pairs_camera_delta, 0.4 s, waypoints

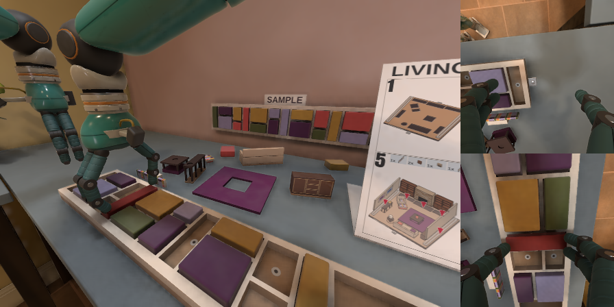R -197 69 319, 1 94 35, -52 30 -80, 79, tips 0 -49 145, 12 47 146, -12 47 147. L -394 -9 395, 1 94 34, -77 -21 61, 114, tips 0 66 146, 12 -65 147, -12 -65 147. Base. Camera 228, 0 -94 -33

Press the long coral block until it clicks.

R: position x=+0 y=+15 z=+6 rotation rx=+0.3 ry=+0.6 rz=+0.2 grip=-16 thumb thumb_x=+0 thumb_y=+2 thumb_z=+1 index index_x=+0 index_y=-8 index_z=+0 middle middle_x=+0 middle_y=-7 middle_z=+0 | L: position x=+0 y=+0 z=+0 rotation rx=-0.1 ry=-0.4 rz=+0.0 grip=+1 thumb thumb_x=+0 thumb_y=+0 thumb_z=+0 index index_x=+0 index_y=-1 index_z=+0 middle middle_x=+0 middle_y=+0 middle_z=+0 | base forward=+0 left=+0 turn_left=+0.0
